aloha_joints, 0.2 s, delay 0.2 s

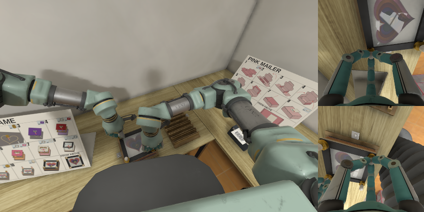R joints 72 18 -98 119 -145 106 68, 346 -27 85, 1 -1 -100, -100 -3 -1, 7, tips 0 -10 145, 10 5 146, -11 6 145. L joints 96 26 -126 109 -115 66 -78, 437 129 83, 1 0 -100, -81 -59 0, 8, tips 0 12 145, 10 -5 146, -11 -6 146. Torso joints 387. Base. Camera 99 -14 668, 64 -11 -76, -17 -98 0
[1.670, 0.453, -2.205, 1.910, -2.016, 1.152, -1.361, 0.06, 0.000, 0.012, 0.145, 0.010, -0.005, 0.146, -0.011, -0.006, 0.146, 1.262, 0.314, -1.715, 2.085, -2.535, 1.842, 1.194, 0.05, 0.000, -0.010, 0.145, 0.010, 0.005, 0.146, -0.011, 0.006, 0.145, 0.387, 0.000, 0.000, 0.000]

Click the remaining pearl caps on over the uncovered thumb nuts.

[1.678, 0.457, -2.204, 1.920, -2.009, 1.158, -1.362, 0.08, 0.000, 0.015, 0.145, 0.012, -0.007, 0.146, -0.013, -0.007, 0.146, 1.269, 0.314, -1.711, 2.093, -2.528, 1.848, 1.196, 0.07, 0.000, -0.013, 0.145, 0.012, 0.007, 0.146, -0.013, 0.008, 0.145, 0.387, 0.000, 0.000, 0.000]
